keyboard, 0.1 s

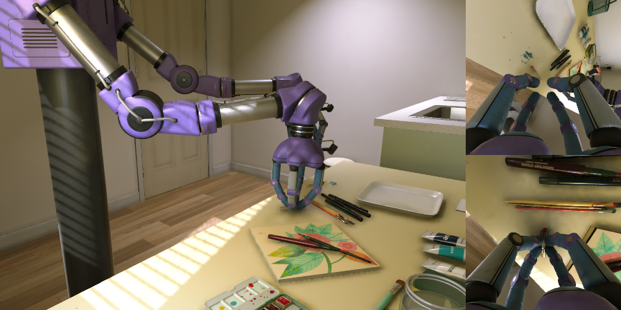R 161 354 858, -7 100 -3, -35 -5 -94, 10, tips 0 -14 178, 15 2 177, 2 15 178, -14 -2 177. L 261 258 1122, 15 69 -71, 70 -58 -42, 29, tips 0 24 178, 24 0 178, 0 -24 179, -24 0 179. Camera 1117, 0 25 97, 100 0 0

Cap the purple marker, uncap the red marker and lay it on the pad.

R> x1 thumb 0 -3 1 index 4 1 1 middle 0 3 1 ring -3 -1 1
